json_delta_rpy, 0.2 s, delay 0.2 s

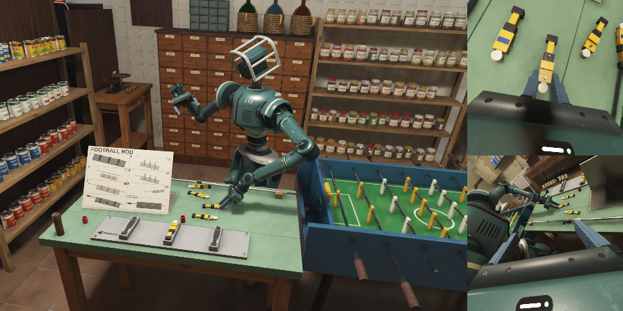R 316 -241 354, 10 93 -36, 89 -25 -38, 110. L 419 260 18, 51 -39 -77, -59 -80 2, 25. Base. Camera 1183 1322 927, -55 -71 -44, -80 60 4

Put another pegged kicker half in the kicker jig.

{"left": {"position": {"x": 16.9, "y": 11.4, "z": 14.3}, "rotation": {"roll": -0.4, "pitch": -0.5, "yaw": 6.5}, "grip": 0.00}}
